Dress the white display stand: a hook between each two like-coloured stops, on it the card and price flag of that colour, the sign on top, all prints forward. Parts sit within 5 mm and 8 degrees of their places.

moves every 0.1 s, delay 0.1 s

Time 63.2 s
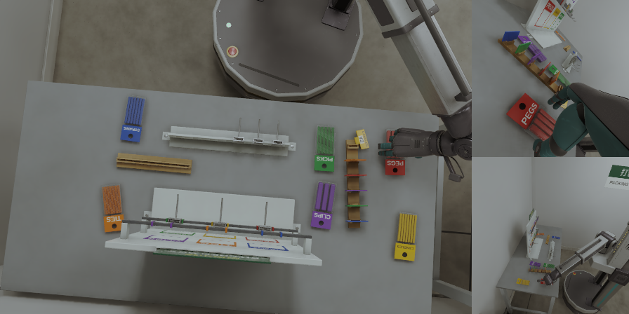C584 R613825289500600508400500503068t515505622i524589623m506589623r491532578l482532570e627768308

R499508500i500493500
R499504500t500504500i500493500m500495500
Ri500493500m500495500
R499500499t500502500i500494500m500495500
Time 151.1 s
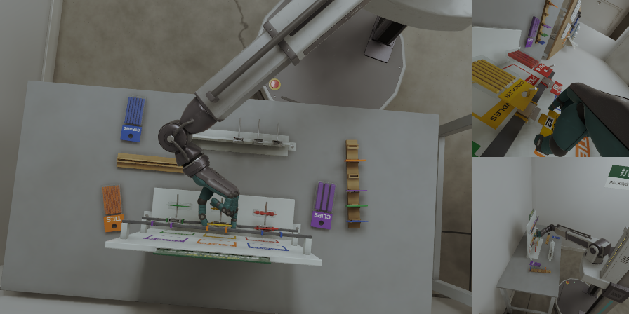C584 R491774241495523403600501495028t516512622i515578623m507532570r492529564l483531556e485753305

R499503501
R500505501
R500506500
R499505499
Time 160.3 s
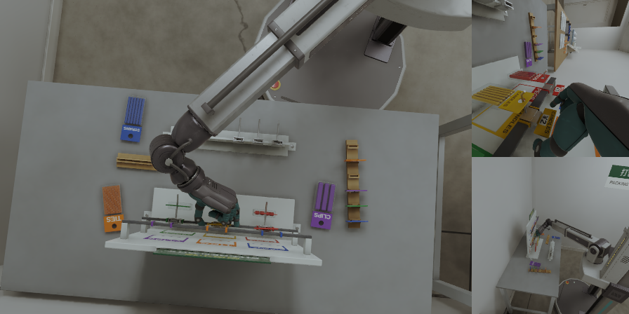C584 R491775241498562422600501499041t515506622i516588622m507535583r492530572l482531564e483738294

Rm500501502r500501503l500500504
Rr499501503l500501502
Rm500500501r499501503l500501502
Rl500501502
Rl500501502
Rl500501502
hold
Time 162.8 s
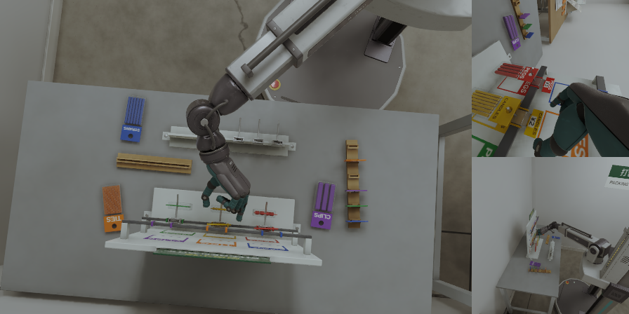C584 R494768249463554424589495454041t515506622i515588622m507536587r491532578l482532570e506736315

R501498497496517498500
R500500496496518498500
R500501496496518498500
R501501496496518498500
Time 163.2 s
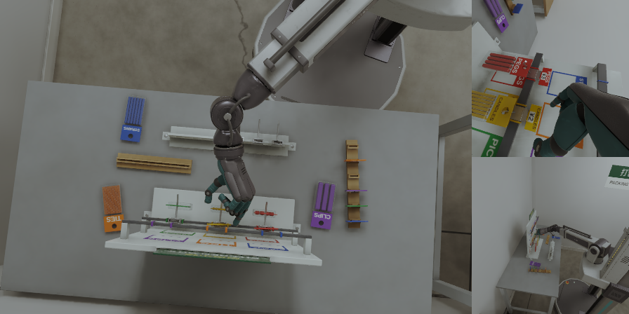C584 R493767248446550433573488432041t515506622i516588622m507536587r491532578l482532570e517738316

R502502495496518498500
R502503495496518498500
R502503495496518498500
R503503496497518497500
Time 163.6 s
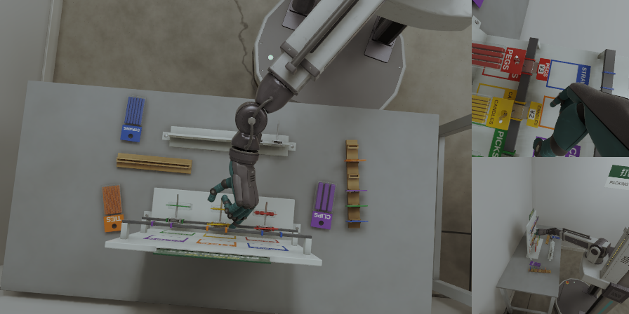C584 R493768247431549447551481416041t515506622i516588622m507536587r491532578l482532570e529740314

R505502496497518497500
R507502496497518498500
R508502497498515498500
R507501499498513498500
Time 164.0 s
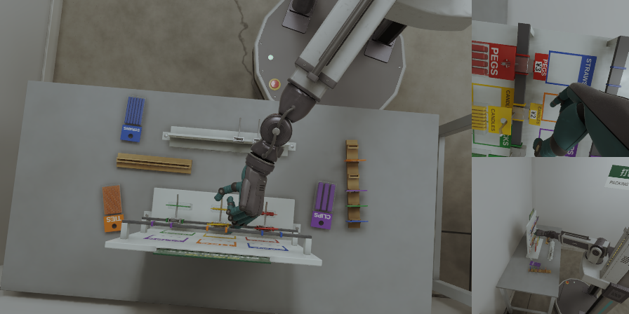C584 R495769246421550465526475407041t515506622i516588622m507536587r491532578l482532570e540742309

R507499499498512498500
R510499500497514498500
R514500501497517497500
R517500502497518496500
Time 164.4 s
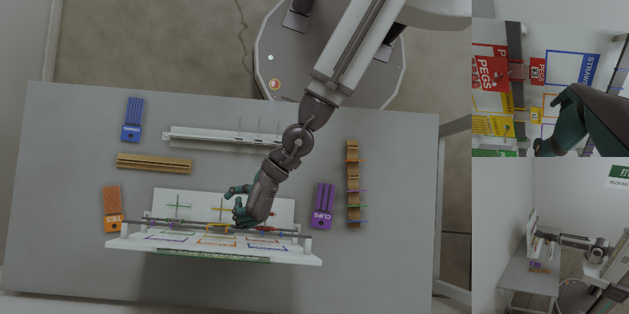C584 R499769247417553480505471404041t515506622i516588622m507536587r491532578l482532570e550742305

R519500503498518496500
R522501504498518496500
R524502504498518495500
R525504505498518495500
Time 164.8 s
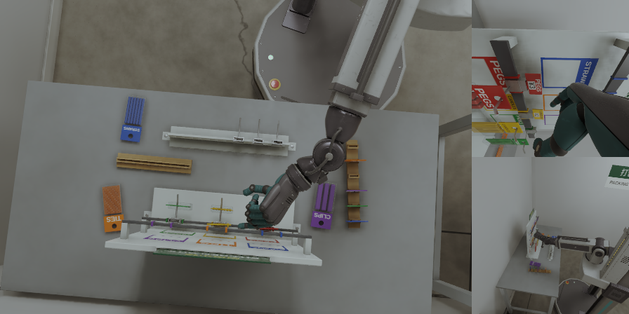C584 R509769249418558500477467408041t515506622i516588622m507536587r491532578l482532570e563741298

R527505505498518495500
R529507504499517494500
R530510504499517493500
R531512503499518493500
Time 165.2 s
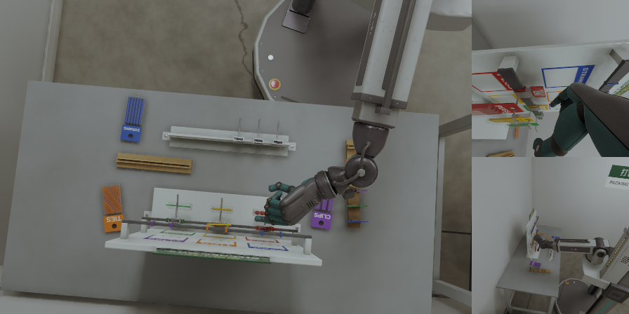C584 R522772252426565519451468419041t515506622i516588622m507536587r491532578l482532570e576741290

R532514501500518494500
R534516499500518493500
R535518498500518493500
R535520497500517493500
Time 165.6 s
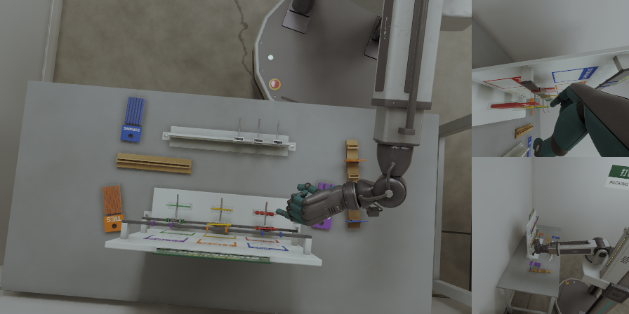C584 R537779254440572536428472436041t515506622i516588622m507536587r491532578l482532570e588743279

R536521496500517492500
R536523495500518492500
R536524494500518492500
R535525494500517492500
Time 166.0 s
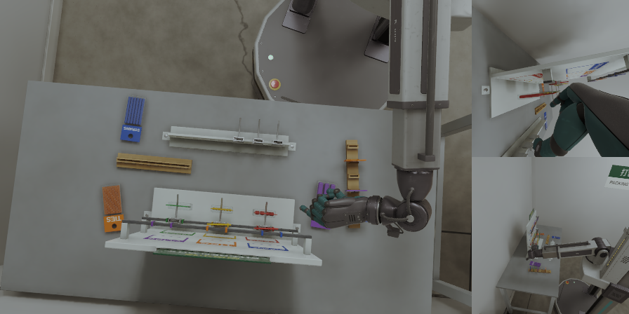C584 R555789253459577549412481457041t515506622i516588622m507536587r491532578l482532570e598748266

R535525495500517492500
R534526495500517491500
R534526494500517491500
R531527494500516492500
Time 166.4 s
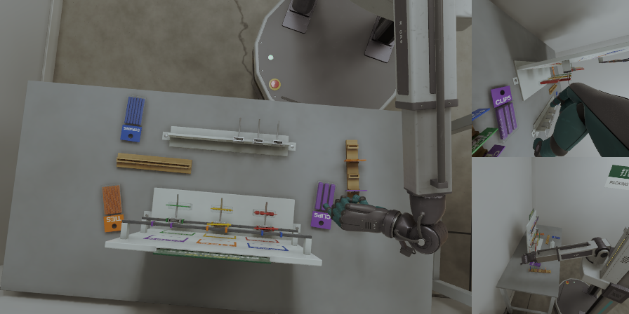C584 R572800251482581556402491481041t515506622i516588622m507536587r491532578l482532570e606754254

R526527494500514493500
R517523496500510495500
R507516497500505497500
R501508498
